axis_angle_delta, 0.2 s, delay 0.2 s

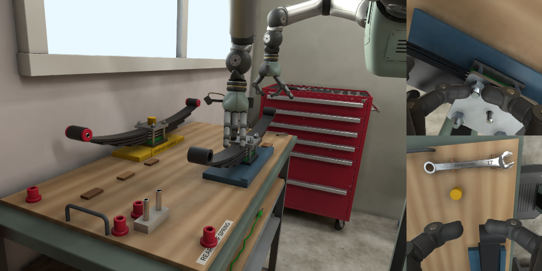R 456 -300 188, 0 -1 -100, -100 0 0, 23, tips 0 -21 128, 23 98 133, 0 20 131, -23 102 129. L 456 129 99, -4 12 -99, 37 -92 -13, 11, tips 0 17 129, 23 -78 145, 0 -12 131, -23 -78 145. Base. Camera 183 967 343, 39 -88 -26, -91 -42 5

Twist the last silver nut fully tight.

right position: 0.0 0.0 0.0; thumb: 0.0 -0.1 0.0; index: 0.0 0.4 -0.4; middle: 0.0 0.0 0.0; ring: 0.0 0.0 0.0
left position: 0.1 -0.1 -0.1; rotation: 0.00 0.01 -1.00 17.1; gripper: 0.0; thumb: 0.0 -2.1 -1.6; index: 0.0 0.0 0.0; middle: 0.0 3.1 -2.6; ring: 0.0 0.0 0.0
base: 0.0 0.0 0.0
